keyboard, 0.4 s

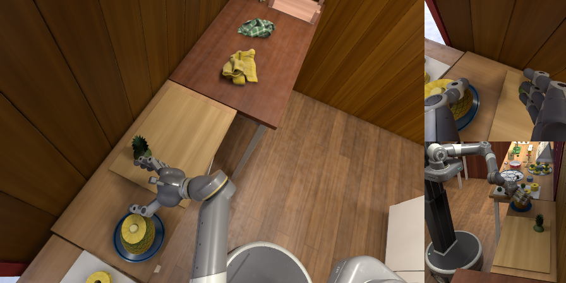R -136 768 244, -80 57 19, 14 -13 98, 113, tips 0 -69 176, 30 67 178, 0 67 178, -30 68 178. Camera 952, 11 87 48, 99 -12 0

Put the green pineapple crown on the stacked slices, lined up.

> d7 f29 w85 k5 e10 l1
